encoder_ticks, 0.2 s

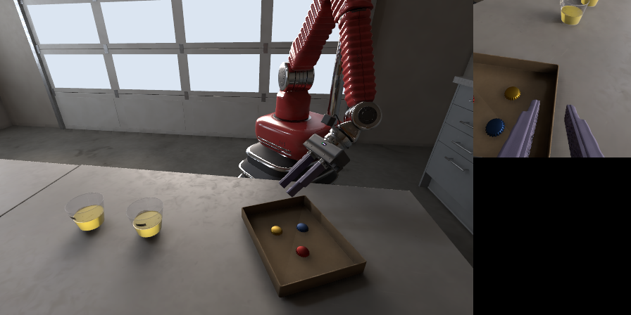R joints -64 35 118 -74 50 -34, 421 365 798, 71 -24 -67, -32 -95 -1, 36. Camera 865 745 1180, -51 -73 -45, -81 58 -1
1319,2447,3395,1205,2619,1657,36

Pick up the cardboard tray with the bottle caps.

1336,2470,3393,1174,2607,1681,36
